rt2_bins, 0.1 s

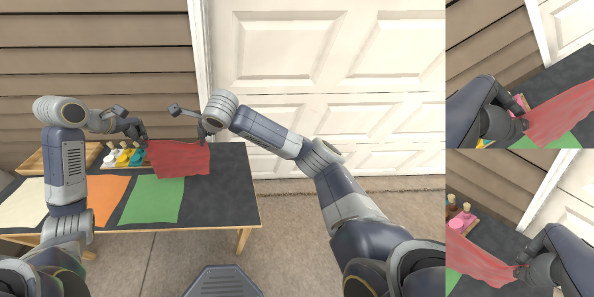R 516 60 298, -1 25 -97, 100 5 0, 0, tips 9 42 125, 17 49 125, 6 45 63, -10 43 56, -22 42 51. L 519 259 298, -2 -24 -97, -100 9 0, 0, tips 14 -40 125, 17 -51 125, 6 -45 63, -10 -43 56, -22 -42 51. Base. Camera 114 -6 672, 70 -3 -72, -4 -100 0

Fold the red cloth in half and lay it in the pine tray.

0 128 128 128 128 128 128 255 128 128 128 128 128 128 128 128 128 128 128 128 128 128 128 128 128 128 128 128 128 255 128 128 128 128 128 128 128 128 128 128 128 128 128 128 128 129 135 128
